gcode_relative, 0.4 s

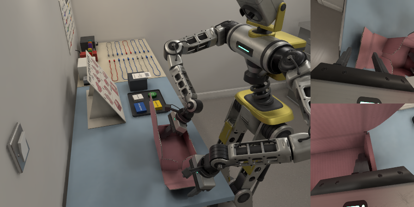R 456 -21 25, 60 -20 -77, -12 -98 16, 0. L 465 295 44, 30 -36 -88, -12 -93 34, 62. Base. Camera 744 890 789, -23 -82 -52, -96 29 -3

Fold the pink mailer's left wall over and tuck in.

T1 G91 G1 X0.0 Y0.0 Z0.0 A0.0 B0.0 C0.0 S0.4
T2 G91 G1 X-0.8 Y-1.2 Z1.5
